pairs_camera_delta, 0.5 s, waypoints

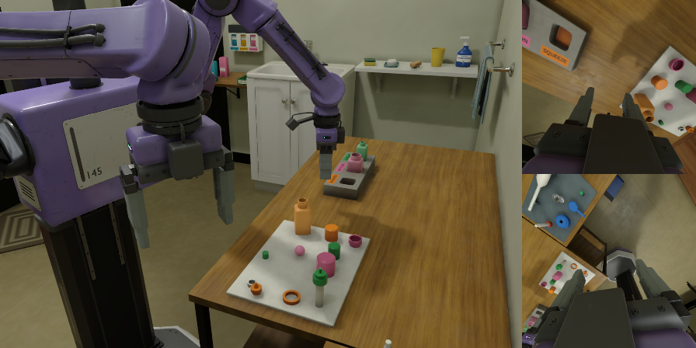R -92 59 506, 3 90 43, -89 22 -40, 94. L 169 -13 1100, 4 90 43, -10 43 -90, 53. Base. Camera 595, -3 -90 -43

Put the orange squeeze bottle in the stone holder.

R: position x=+0 y=+0 z=+0 rotation rx=+0.0 ry=+0.0 rz=-0.1 | L: position x=-68 y=+43 z=-94 rotation rx=-0.8 ry=-9.4 rz=-4.2 grip=-3 | base forward=+0 left=+0 turn_left=+0.0
